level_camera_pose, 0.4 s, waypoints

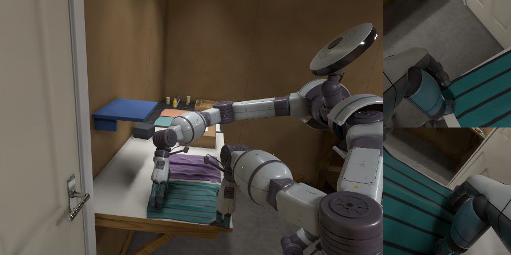R -83 650 984, 0 100 -1, -16 -1 -99, 88, tips 22 4 153, 30 113 155, 6 111 154. L 159 633 867, 4 89 46, 7 -46 88, 30, tips 21 -33 153, 29 -83 154, 6 -83 154. Base. Camera 1509, 2 32 95, 100 -7 0
R479662496500600499484499401088t500500500i500500500m500500500 L540658467504589546507454588030t500500500i500500500m500500500 B500500500

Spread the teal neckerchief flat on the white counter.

R479661496500600499485499401086 L539658462504588547507453588032t500500501i500499500 B500499500
